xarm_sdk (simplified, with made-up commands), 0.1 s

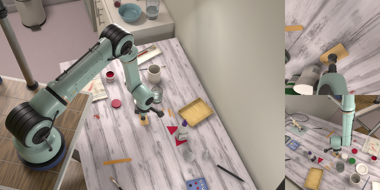R 566 326 3, 0 0 -100, 0 -100 0, 0. Camera 718 -503 1403, -11 57 -82, 98 21 2
arm.set_servo_cartesian([566.0, 326.3, 2.5, 179.9, 0.1, 0.0])
arm.set_gripper_position(0)

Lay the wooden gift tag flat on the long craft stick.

arm.set_servo_cartesian([563.9, 319.1, 17.9, 179.9, 0.2, 0.0])
